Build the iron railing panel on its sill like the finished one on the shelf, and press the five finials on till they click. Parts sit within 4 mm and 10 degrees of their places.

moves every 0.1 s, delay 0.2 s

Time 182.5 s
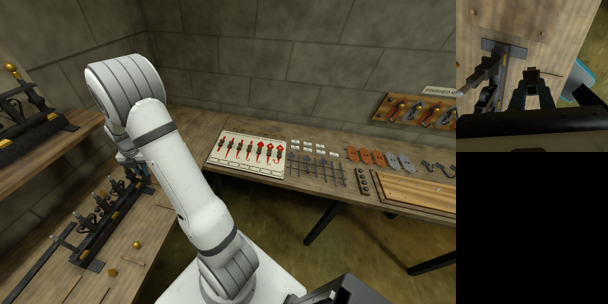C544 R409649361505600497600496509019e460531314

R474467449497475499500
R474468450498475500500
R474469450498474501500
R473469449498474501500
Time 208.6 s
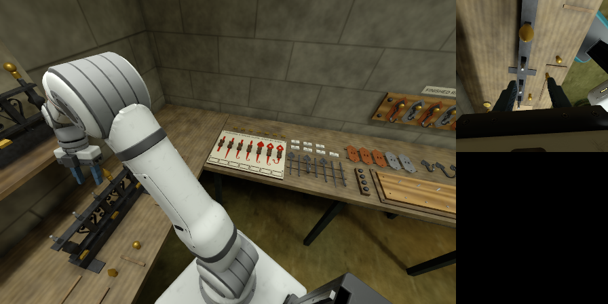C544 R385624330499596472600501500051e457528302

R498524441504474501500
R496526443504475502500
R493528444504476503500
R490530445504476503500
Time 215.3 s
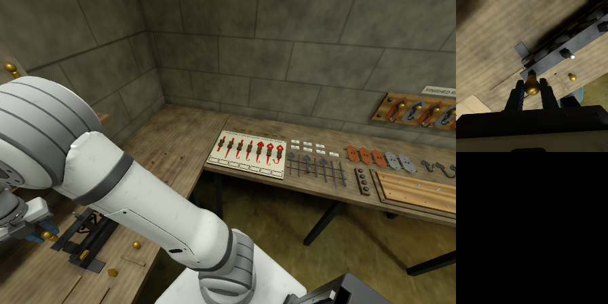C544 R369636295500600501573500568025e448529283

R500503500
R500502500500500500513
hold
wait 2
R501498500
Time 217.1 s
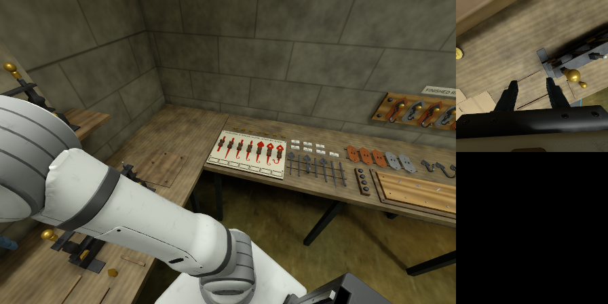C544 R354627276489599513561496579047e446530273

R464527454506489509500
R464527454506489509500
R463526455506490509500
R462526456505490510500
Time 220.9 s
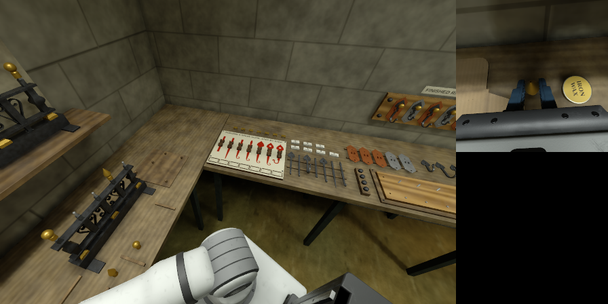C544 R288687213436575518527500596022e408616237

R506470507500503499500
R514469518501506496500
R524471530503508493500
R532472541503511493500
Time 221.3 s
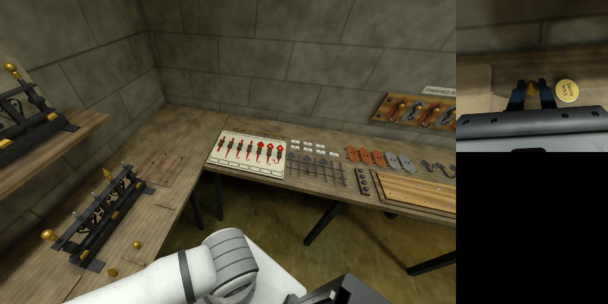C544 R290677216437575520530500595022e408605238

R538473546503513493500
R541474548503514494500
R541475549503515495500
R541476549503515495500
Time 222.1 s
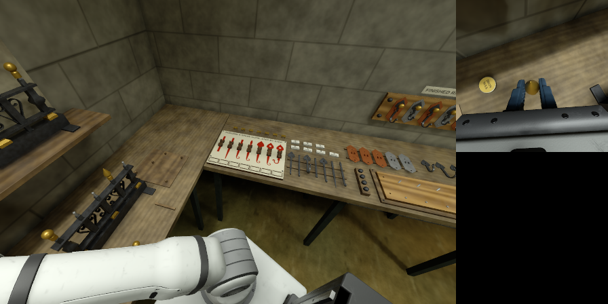C544 R321655254462581545562486577022e419562250

R539474549502518500500
R538474549502519501500
R538474550502520502500
R537473550502521503500
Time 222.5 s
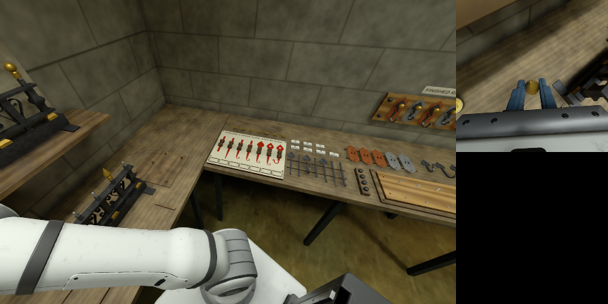C544 R337645275474579555579484559022e427548259

R537473550502523504500
R538474549502526505500
R539475549502529506500
R541478546502531507500
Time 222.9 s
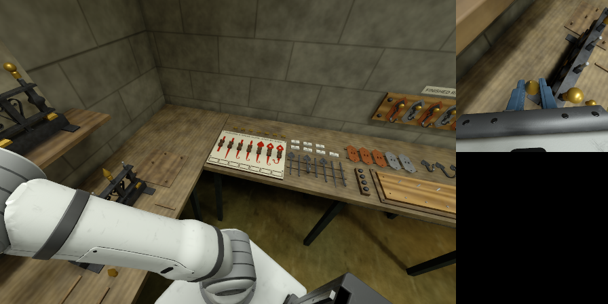C544 R353633297489577563594488531022e436538267

R543483542502531506500
R538491534503527504500
R530500525503521503500
R517507515502512502500
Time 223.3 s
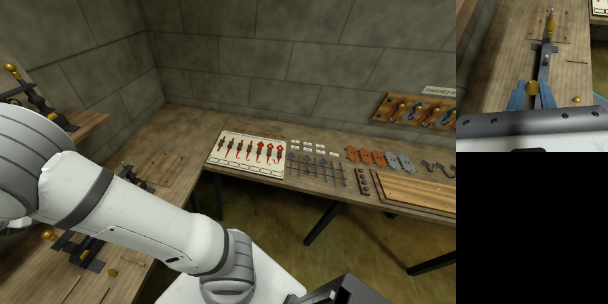C544 R370625316511575565599496488022e443532275

R507509506501505501500
R502506501500502500500
R500502500
R500500500
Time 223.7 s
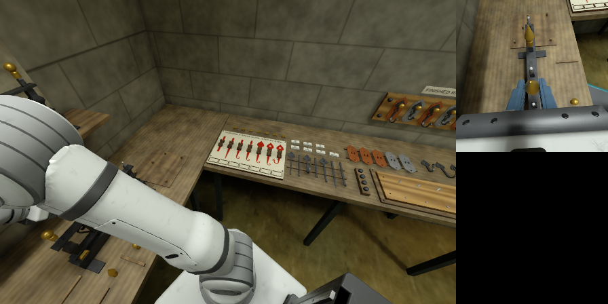C544 R377628321519574565596499472022e443532279

hold
hold
R499500497
R498501494
R497502490
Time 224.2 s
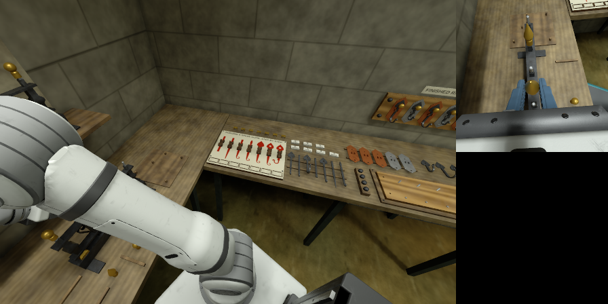C544 R377628321520574564596499472022e443532279

R497502488
R497502490
R498503492
R499503496
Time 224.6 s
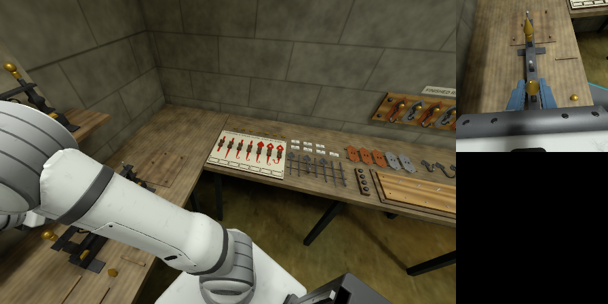C544 R376629317520574564596499472022e442533277

R500503499
R500502500
hold
hold
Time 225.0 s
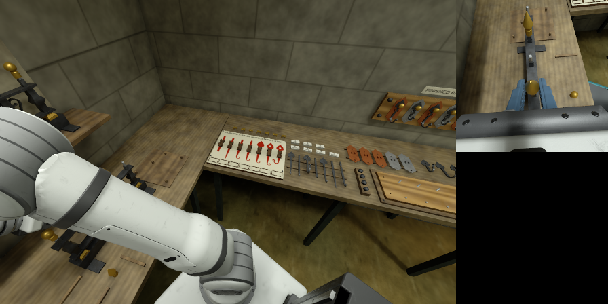C544 R375630315520574564596499472022e441534276

hold
R500500500
R500501500
R500502500
R500503500
R500503500
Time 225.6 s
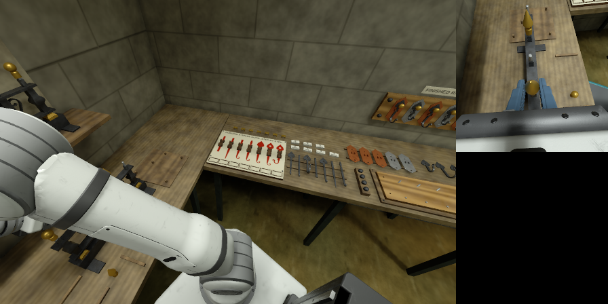C544 R375631315520574564596499472022e440534276

R500502500
R501502500
R501502500
R500503500
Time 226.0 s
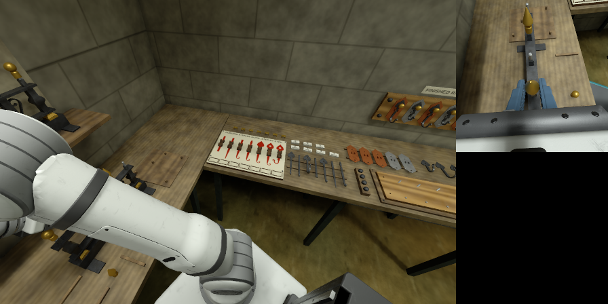C544 R375632315520574564596499472022e440534276

R500503500
R500502500
R500502500
R500502500
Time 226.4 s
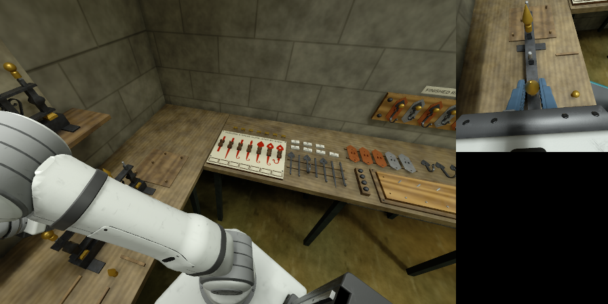C544 R375634315520574564596499472022e439535276

R500503500
R500503500
R500502500
R500502499
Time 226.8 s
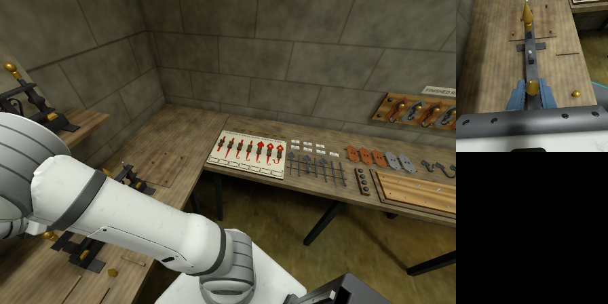C544 R375635315520574564596499472022e439535276

R501503499
R501503500
hold
R500503501
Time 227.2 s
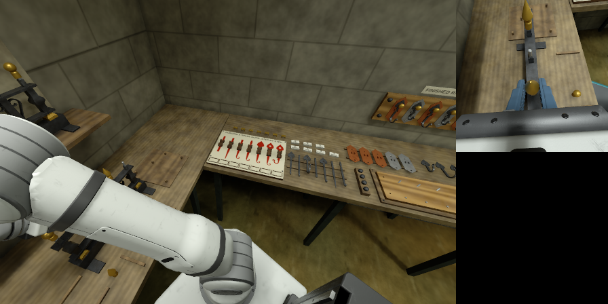C544 R375636315519574565596499472022e438536276

R500504500500500500500
hold
R500505500
R500506501
hold
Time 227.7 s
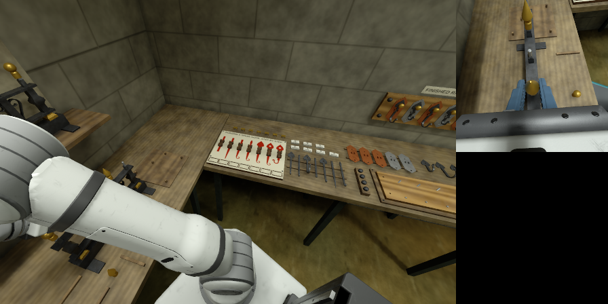C544 R375636315519573565596499472022e438536276

R499500500500500500500
hold
hold
hold
hold
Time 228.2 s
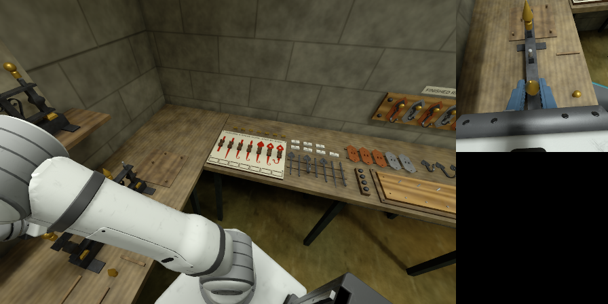C544 R375636315520573565596499472022e438536276

R500500500500500500514
hold
hold
hold
R500498500
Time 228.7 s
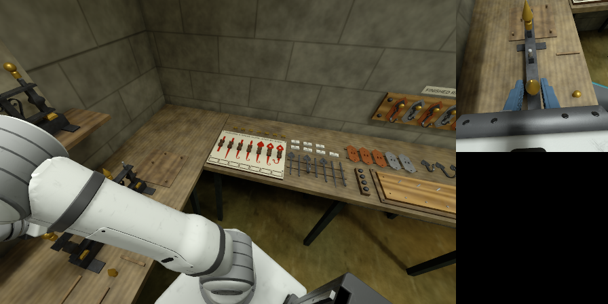C544 R375636315520573565596499472028e438536276

R500493500
R501485500
R501474500
R501467498499501501512
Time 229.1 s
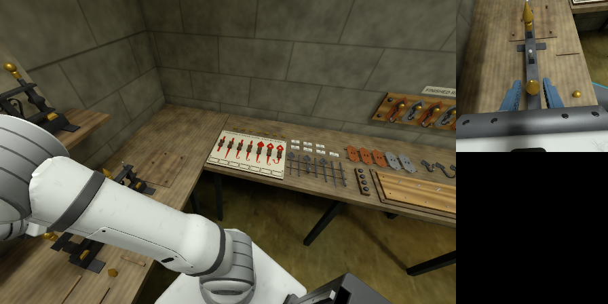C544 R375635315520573565596499472036e439535276

R504471491498502503500
R509482482496504506500
R518499471493507508500
R525515464489511509500
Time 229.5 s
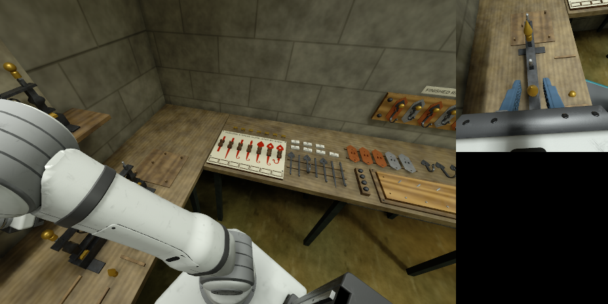C544 R376623314519575564596501471037e445531276

R530533463487514509500
R530546466486516507500
R525554468486515506500
R519557470486514505500
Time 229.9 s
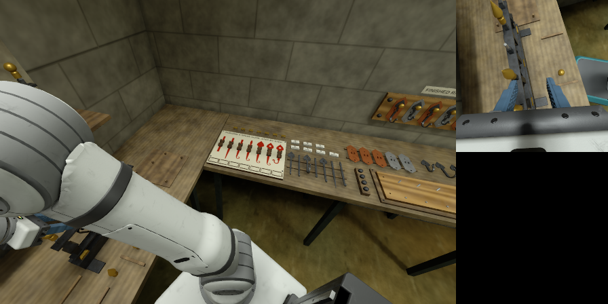C544 R385628300517585550590508456048e453526274

R515558471487513504500
R512556475489512504500
R509550481492510503500
R507540488494507502500
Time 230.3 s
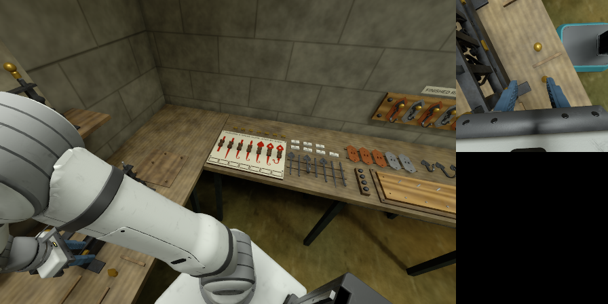C544 R395652287519594528577503437048e448529273

R504527494
R502516499
R501507500
R501502501500501500500
